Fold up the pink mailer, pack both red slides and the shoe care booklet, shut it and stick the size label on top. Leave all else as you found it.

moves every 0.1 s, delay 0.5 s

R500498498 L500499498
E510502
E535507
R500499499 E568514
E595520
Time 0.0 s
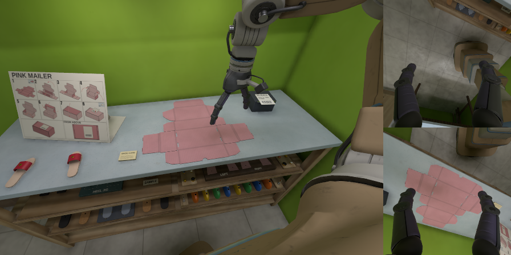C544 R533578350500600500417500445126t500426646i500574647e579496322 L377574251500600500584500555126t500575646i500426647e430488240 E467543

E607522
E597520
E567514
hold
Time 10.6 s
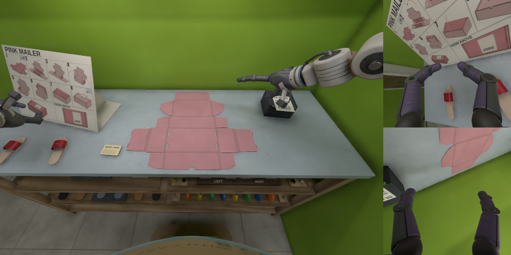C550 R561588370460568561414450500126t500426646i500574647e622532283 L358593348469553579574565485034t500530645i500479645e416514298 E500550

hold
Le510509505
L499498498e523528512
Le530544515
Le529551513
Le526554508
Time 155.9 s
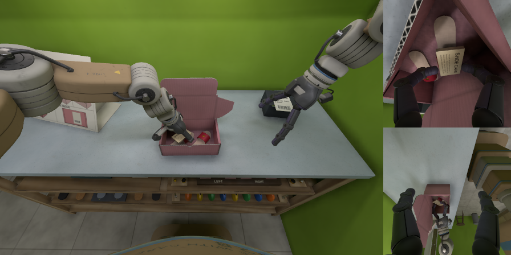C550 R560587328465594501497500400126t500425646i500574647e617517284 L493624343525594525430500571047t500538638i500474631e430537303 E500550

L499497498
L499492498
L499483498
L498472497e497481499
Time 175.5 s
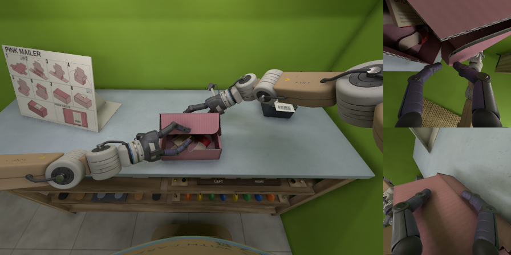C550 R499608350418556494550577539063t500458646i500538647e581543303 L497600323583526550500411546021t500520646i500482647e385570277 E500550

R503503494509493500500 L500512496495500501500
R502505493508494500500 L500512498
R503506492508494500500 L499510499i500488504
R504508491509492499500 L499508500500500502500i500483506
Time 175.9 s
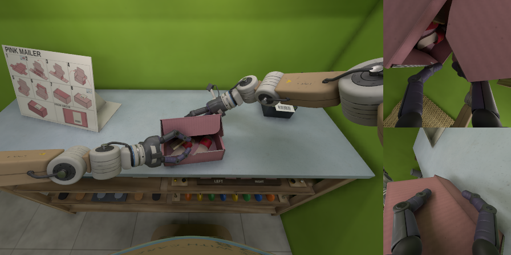C550 R500609348418556493543570557063t500459646i500539647e582542303 L497607319583536543499424565017t500517646i500484646e385568278 E500550

R503504496510493500500t500501500 L499507500i500478507
R504506495510492500500 L498506499t500502500i500475507
R506508493511491499500t500500501 L493503496t500503500i500472507
R507509492513489499500 L486498494i500470507
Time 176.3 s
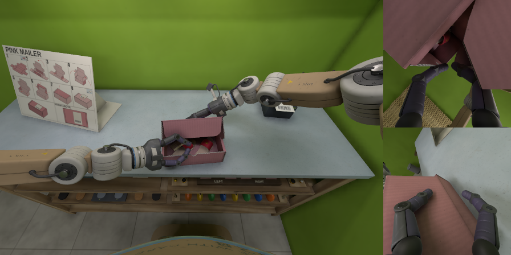C550 R500609348418556494537562569060t500462646i500539647e583541304 L497610318583538540499428569003t500516646i500496642e386568279 E500550

R508511492515488499500t500501500 L477492493t500504501i500471507
R507512493517487500500 L469489493t500505501i500474506
R505512494516488499500 L469489495t500506501i500478504
R504510495515490499500 L473490496i500485501
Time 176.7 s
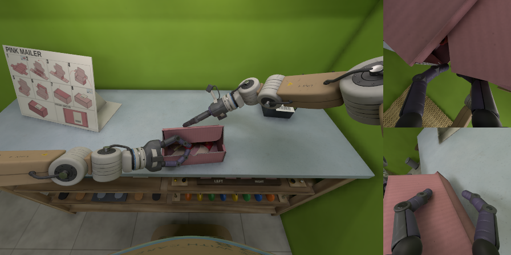C550 R500609347417556494530553579061t500461646i500539647e583541304 L497610317583539540500428569003t500515646i500495642e386568279 E500550

R505511495512492499500 L481490497t500506502i500504499
R506512494509494499500 L489492498t500507502i500516497
R506513495506496498500t500499500 L495495500500500500500i500518497
R505513495 Lt500508503
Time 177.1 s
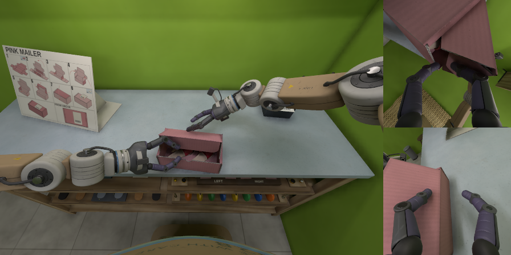C550 R502611346417556493516536592061t500461646i500539647e583541304 L487607313582539541500428569025t500515645i500473649e377564273 E500550

Rt500496501 Li500506499
Rt500495501 Lt500509503
Li500502500
Rt500494501 L501499503500499500500
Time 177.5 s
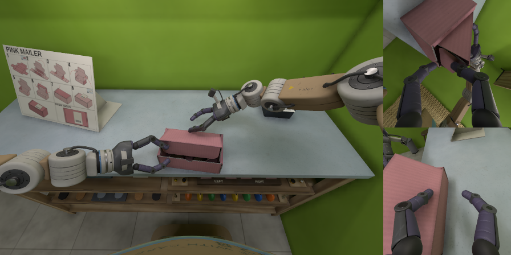C550 R503611346417555493508524597058t500464646i500539647e583541304 L480604312583539540500428570025t500515645i500474648e372559267 E500550

Rt500494502 L501501502500497500500t500509503
Rt500493502 L501504501500495500500t500510503
Rt500493502 L502506501500495500500
Rt500492501 L502507501501494500500
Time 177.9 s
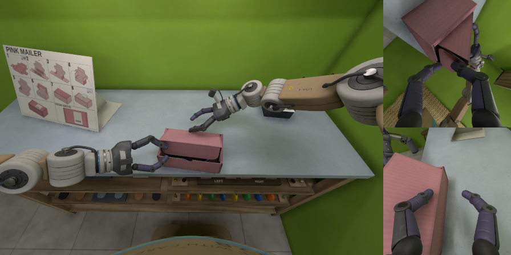C550 R503611347417555493507524597058t500464645i500539647e583542304 L480604311583540540501428570017t500516645i500482647e371559267 E500550

L502507501501494500500t500510502
Rt500492501 L502507502500494500500
L502507502500494500500
Rt500493500 L503506501500494500500
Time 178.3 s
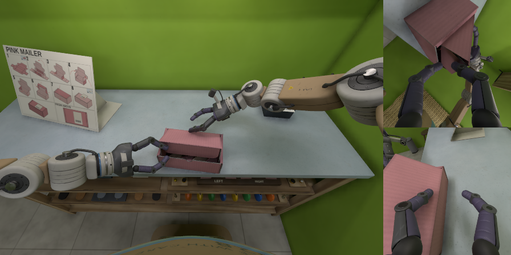C550 R503611347417555493508524597059t500463646i500539647e583542304 L480606311581540543498429570017t500517646i500483647e371560266 E500550

L502505500500495500500
L502503501500497500500
Le502500504
Rt500494501
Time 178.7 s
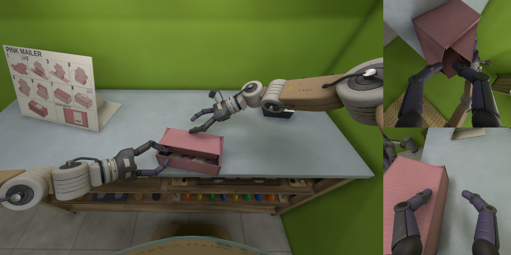C550 R503612346417555493507524597061t500461646i500539647e583542304 L480609311577539549492428569018t500518646i500483647e372564265 E500550

hold
Lt500506503
L500498500
R502508496 L499498497t500506502
